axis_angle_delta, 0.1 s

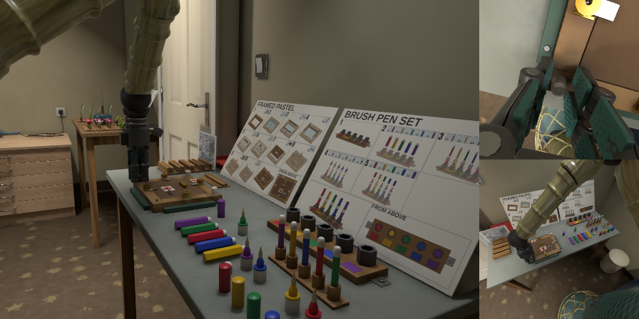R 591 149 849, 0 0 -100, -19 -98 0, 24. Camera 161 -872 1124, 61 76 -21, 78 -62 2

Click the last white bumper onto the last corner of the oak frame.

position: 0.0 0.0 0.7; rotation: -0.81 -0.58 0.07 0.1
